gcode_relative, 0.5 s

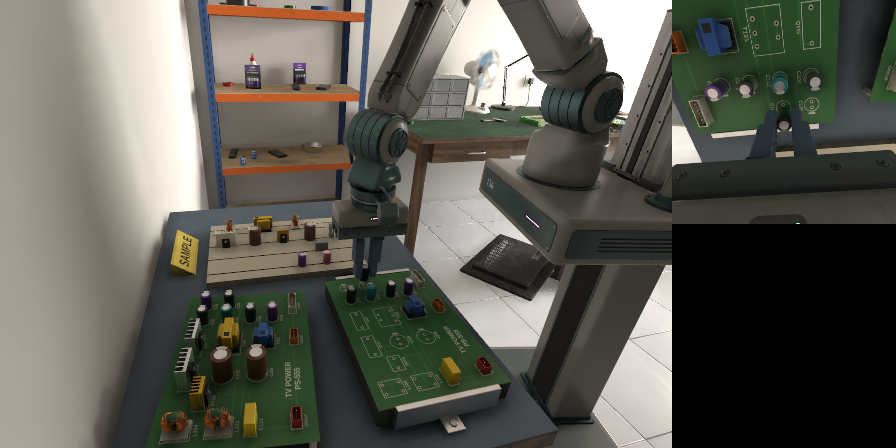R 502 232 64, 0 0 -100, 98 19 0, 14. Camera 592 774 423, -6 -89 -45, -100 5 4

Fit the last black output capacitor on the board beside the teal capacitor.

G91 G1 X-1.1 Y2.1 Z-8.1 A0.0 B0.0 C1.6 S0.4
